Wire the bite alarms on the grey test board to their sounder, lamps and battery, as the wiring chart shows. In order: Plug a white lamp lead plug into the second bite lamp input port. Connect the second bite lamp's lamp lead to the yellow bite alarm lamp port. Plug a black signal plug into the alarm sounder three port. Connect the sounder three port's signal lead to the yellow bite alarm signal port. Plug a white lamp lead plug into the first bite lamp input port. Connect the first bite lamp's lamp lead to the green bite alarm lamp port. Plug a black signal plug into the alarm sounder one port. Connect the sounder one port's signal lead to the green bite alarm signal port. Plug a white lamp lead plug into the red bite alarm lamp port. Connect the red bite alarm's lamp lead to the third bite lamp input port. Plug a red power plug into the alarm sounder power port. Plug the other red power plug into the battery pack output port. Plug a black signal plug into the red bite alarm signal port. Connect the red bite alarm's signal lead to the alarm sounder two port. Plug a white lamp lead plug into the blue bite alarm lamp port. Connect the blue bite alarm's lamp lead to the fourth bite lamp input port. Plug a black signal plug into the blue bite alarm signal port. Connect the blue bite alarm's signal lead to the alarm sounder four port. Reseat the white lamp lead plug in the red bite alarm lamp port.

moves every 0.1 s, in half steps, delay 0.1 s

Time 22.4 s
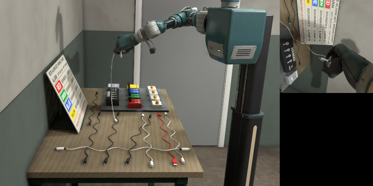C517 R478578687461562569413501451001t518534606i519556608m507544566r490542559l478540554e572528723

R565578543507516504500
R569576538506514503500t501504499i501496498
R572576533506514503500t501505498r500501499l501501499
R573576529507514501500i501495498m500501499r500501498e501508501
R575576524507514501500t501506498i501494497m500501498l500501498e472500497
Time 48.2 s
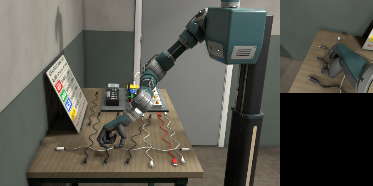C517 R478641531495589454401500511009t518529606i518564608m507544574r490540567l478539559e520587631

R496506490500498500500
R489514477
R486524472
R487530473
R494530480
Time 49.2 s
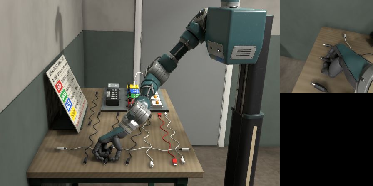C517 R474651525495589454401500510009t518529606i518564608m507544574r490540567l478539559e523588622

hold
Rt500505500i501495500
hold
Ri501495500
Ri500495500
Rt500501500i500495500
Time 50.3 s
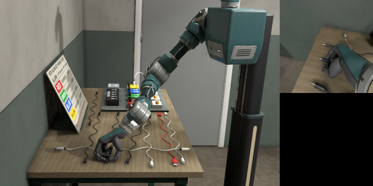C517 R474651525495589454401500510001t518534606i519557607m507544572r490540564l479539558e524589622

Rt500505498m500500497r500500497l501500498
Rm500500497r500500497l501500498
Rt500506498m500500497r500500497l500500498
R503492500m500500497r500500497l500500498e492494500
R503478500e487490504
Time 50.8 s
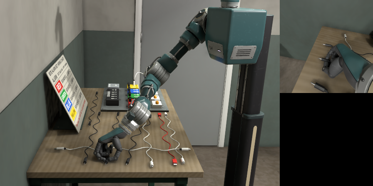C517 R474650525495588454401500510000t517535606i519556608m507544567r490540560l479539554e523588622

R500460500503502500500t501506497i501494497m500500497r500501498l500501498e484486504
R501446501506502500500
R504434501506500500500
R504422507506500500500m500501498r499501499l500501499
R507416518507502499500e473474518
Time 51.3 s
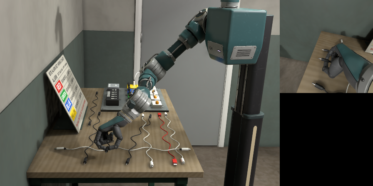C517 R474635526495590457401500512000t517535606i519556608m507544563r490541558l479541552e518584625

R508414528507502499500e470470524
R513414535506502500500r500501499l500501499e473472530
R513416541506502500500e477476534
R515418547e477474534
R515418550504500499500r500502499
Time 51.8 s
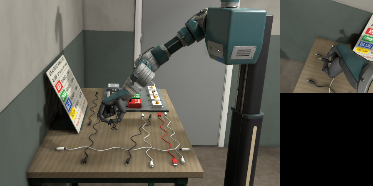C517 R477612536494592461401500514001t517535606i519556608m507545562r490542556l478542551e511577634

R517416554507502499500
R517416557507502499500
R517414557507502499500e479464535
R518414558507502499500e477460534
R518412558507502499500e479460530
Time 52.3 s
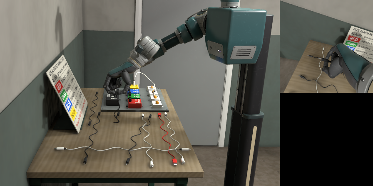C517 R481588552494594466401500515001t517535606i519556608m507545562r490543556l478542551e506568643

R518412558507502499500
R520408557507502499500e477444528
R520408554507502499500e469410537
R520406551507502499500e469390539
R521406550507500499500e479382541
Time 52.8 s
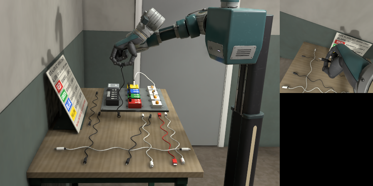C517 R486564568494596472401499517001t517535606i519556608m507545562r490543556l478542551e499549652

R524406550507500499500e489378548
R524406552506502497500e498376549
R522408557507504496500e514380554
R521412561508502497500e527386561
R515428572511502497500e541402575
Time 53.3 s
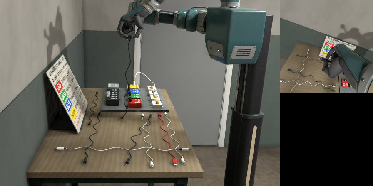C517 R492539583495597477402500518001t517535606i519556608m507545562r490543556l478542551e501516666

R510450586511504497500e555420586
R502476596514506497500e562444594
R495500600517506497500e566464592
R491518599518504496500e562490585
R491528596518506496500e552516572
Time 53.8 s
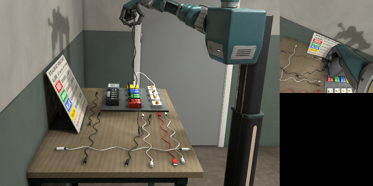C517 R492535610498600491403500523001t517535606i519556608m507545562r490543556l478542551e517503690

R490534595518506496500e546534567
R490538595520506494500e546540561
R490540595520506494500
R490542592521508496500
R488546590521508496500
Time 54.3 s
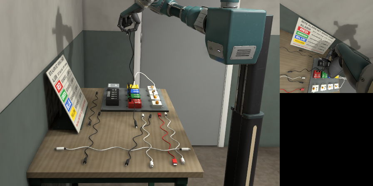C517 R489544635502600506404501528001t517535606i519556608m507545562r490543556l478542551e527511703

R488548588523506494500
R488550588523506494500
R488554588523508494500
R488558585524508493500
R488560582524508493500
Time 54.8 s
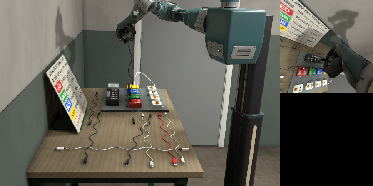C517 R485559661510596526406500534001t517535606i519556608m507545562r490543556l478542551e539521713

R486564579525510492500
R487568575528510489500
R488576571530510487500
R490582564534512486500e483508489
R491588557538512485500e463506477
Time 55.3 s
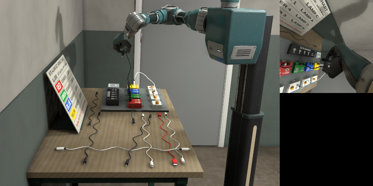C517 R482580685526582551410501544001t517535606i519556608m507545562r490543556l478542551e542527714

R491592551540512483500e448510470
R491598548537514480500e441522460
R491600542534512480500e437530453
R487602535528510486500
R480602525518506490500
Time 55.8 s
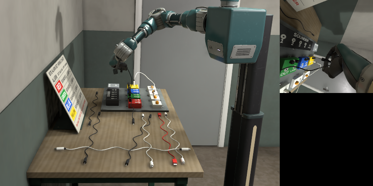C517 R480603699544557569416501554001t517535606i519556608m507545562r490543556l478542551e529531706

R469592517511504494500
R462572510506502497500
R462550501503500500500
R469532497
R480518497
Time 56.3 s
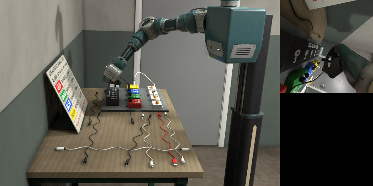C517 R471623703549548572418500557001t517535606i519556608m507545562r490543556l478542551e517542693

R493506499
R500500497
hold
hold
hold
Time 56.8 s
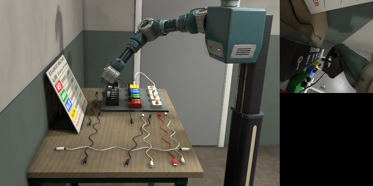C517 R469625703549549572417500556001t517535606i519556608m507545562r490543556l478542551e515544691

hold
hold
hold
hold
hold
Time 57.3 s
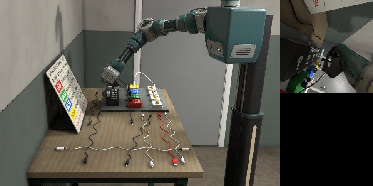C517 R469625703549549572417500556001t517535606i519556608m507545562r490543556l478542551e515544691

hold
R503504500500500506500
R503512500501500513500
R503518500
R504518499
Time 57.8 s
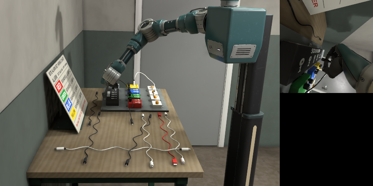C517 R469627703546551572417495556001t517535606i519556608m507545562r490543556l478542551e516545691

R503512497
R501506499
R503506500
R503506497
R500504494
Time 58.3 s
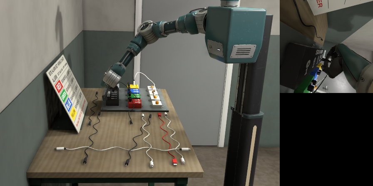C517 R469630703546551573417495556001t517535606i519556608m507545562r490543556l478542551e515548689

R499502493
R501502496
hold
hold
hold
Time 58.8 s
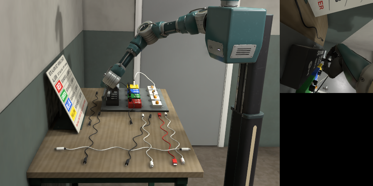C517 R469631702546551572417495556001t517535606i519556608m507545562r490543556l478542551e515548688

R503504497t502508496i501492496m500500501r500499501l500500501
R504508499t503516491i503486491m500500502r500499502l501499501
R504510499t504523485i505479484r500499501
R504512499
R504512496t504524484i505477483m500500499r500501499l500501500
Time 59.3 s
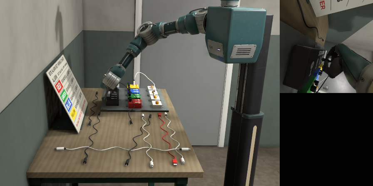C517 R469632702546551572418494556000t517535606i519556608m507545564r490542557l479541552e515549688

R506514497l500501499
R506516497
R506518497
R506518497
R506518497
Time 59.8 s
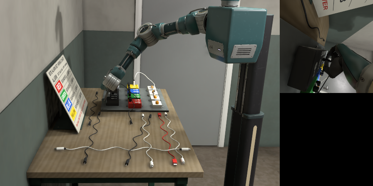C517 R469634702546551573418494556000t516536605i518557609m507545563r490543556l478542551e514550687

R506518497
hold
hold
R506510497
R504506499
R504504499
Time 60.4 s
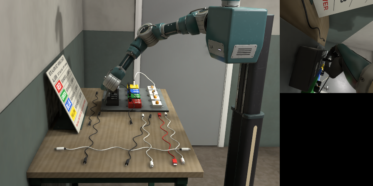C517 R469634702546552572418494556000t514537605i518557609m507545563r490543556l478542551e514551686

R501500499t504517490i504481487
Rt501506497i501493496
Rt500499500i500501500
hold
R504500499t500498500i500502500
Rt500497500i500502500
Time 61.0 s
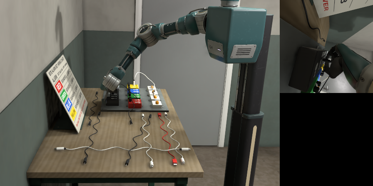C517 R468635702546551572417495556001t514535605i518558609m507545563r490543556l478542551e514551687

Rt500494501i499507499m500500502r500499501l500499501
Rt502493501i499508499m500499506r500500503
Rt502497500i499505499r500498506l501498505
Rt503499500m499500506r500499503l500499503
R501496499i500499500m499500505r500497504l501499506
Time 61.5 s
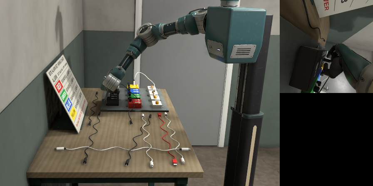C517 R469635702546551573417495556012t516528606i517566608m507544568r490542559l478541553e514550687

R497482492m500500505r500499505l500499504
R494466486m500500502l501499504
R496450487m500500501r500500502l500500502e499472510
R499440493496500501500m500500501r500500501e503462520
R501434496489500503500
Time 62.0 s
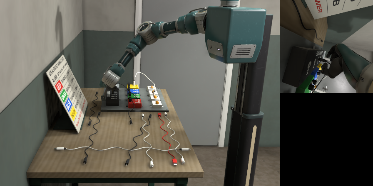C517 R467626700546552572417495556011t517528606i517565608m506544573r490540566l479539559e515544690

R503432500484500504500
R503438500482500504500
R503450500483500506500
R503472500490500504500
R503490497497500500500
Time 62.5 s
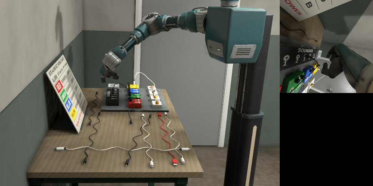C517 R467612700543563565417499556011t517528606i517565608m506543574r490540566l479539560e521536699

hold
hold
hold
R503500497
R501504487497496500500
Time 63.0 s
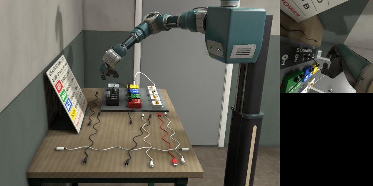C517 R467611699543564564417500556011t517528606i517565608m506543574r490540566l479539560e522536700

R500510472494494497500
R500516458492490494500
R499522445487486493500e492518489
R500528432484484493500e494528489
R503532418482482490500e493534484
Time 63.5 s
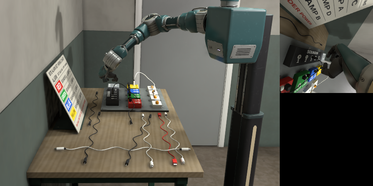C517 R466616689540567562413508548011t517528606i517565608m506543574r490540566l479539560e520538697

R507534405477478489500e493538482
R513538394476476487500e494542480
R519540386473474487500e497546480
R525538377468472487500e500554477
R532536370465472487500e506560477
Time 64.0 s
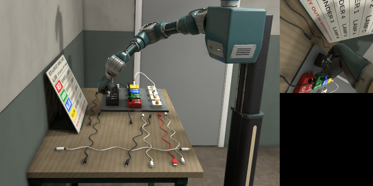C517 R469628657535578552406529520011t517528606i517565608m506543574r490540566l479539560e518552691

R539532369463472486500e510564476
R544526366460472486500e517568475
R547518369458474489500e524570476
R551510376456478490500e534574478
R551502384455480491500e541574479
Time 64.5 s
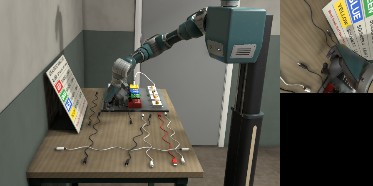C517 R479635624534588532409540486011t517528606i517565608m506543574r490540566l479539560e521567685

R548494396453482493500e551574480
R543488410453488496500e558572482
R536482428455492497500e567568482
R530480448458496500500e574564483
R523480466460502503500e579560486
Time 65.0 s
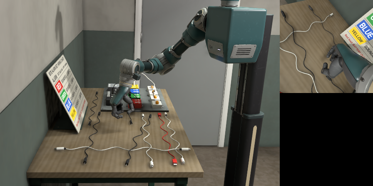C517 R490632598536593497415532459011t517528606i517565608m506543574r490540566l479539560e535587679

R517480483463508503500e583554488
R510482501467510504500e586546488
R506486520473514507500e589538490
R504492535477516508500e591530492
R504498547482518510500e588524492
